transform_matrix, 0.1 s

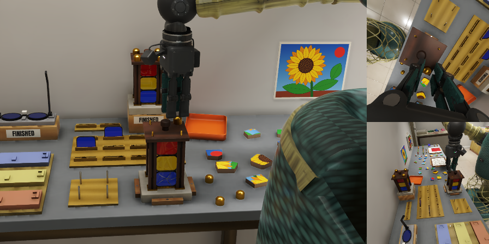R 582 202 996, 0 0 -100, 99 16 0, 25. Base. Camera -481 383 1426, 90 -17 -40, -17 -98 3
matrix: -0.157 0.988 -0.005 0.582 0.988 0.157 0.000 0.202 0.001 -0.005 -1.000 0.996; gripper: 0.025
base: 0.000 0.000 0.000

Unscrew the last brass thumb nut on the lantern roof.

matrix: 0.309 0.951 -0.004 0.582 0.951 -0.309 0.002 0.202 0.001 -0.005 -1.000 0.996
